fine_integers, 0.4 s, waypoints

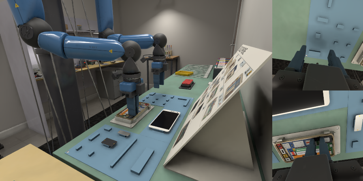R 387 -50 33, 0 0 -100, 1 -100 0, 13. L 380 236 67, 0 0 -100, 0 -100 0, 59. Base. Camera 666 -489 282, -49 82 -30, 86 50 -4
38732,-5038,3308,31398,112,-31,1341,37954,23641,6670,31373,3,-18,5937,0,0,0

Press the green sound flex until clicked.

38675,-5065,3285,31406,121,-8,2841,37958,23618,6739,31378,3,-17,5937,-56,-2,-2
